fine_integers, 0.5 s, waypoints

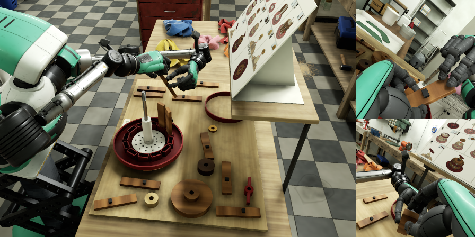R 492 122 264, 20 47 -86, 77 46 43, 20, tips 15 29 125, 24 63 126, 6 65 125, -10 40 66, -21 39 60. L 525 140 207, -84 -49 -21, -49 87 -6, 15, tips 15 -25 124, 16 -65 125, 7 -45 63, -10 -43 55, -22 -42 51. Base. Camera 652 -749 826, -8 75 -66, 99 10 -1
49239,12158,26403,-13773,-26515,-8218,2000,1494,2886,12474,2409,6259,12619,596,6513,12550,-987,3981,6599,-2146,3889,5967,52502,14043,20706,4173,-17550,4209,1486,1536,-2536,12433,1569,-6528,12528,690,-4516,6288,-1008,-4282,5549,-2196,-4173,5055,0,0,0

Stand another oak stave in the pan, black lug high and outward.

49382,12664,25561,-13825,-26514,-8239,0,1502,3317,12404,2352,5536,12498,595,5536,12456,-991,3977,6592,-2162,3886,5939,52489,14038,20727,4169,-17551,4209,55,1652,-3727,12144,1714,-5429,12229,688,-4525,6290,-1056,-4260,5594,-2159,-4175,5063,3,-4,-3
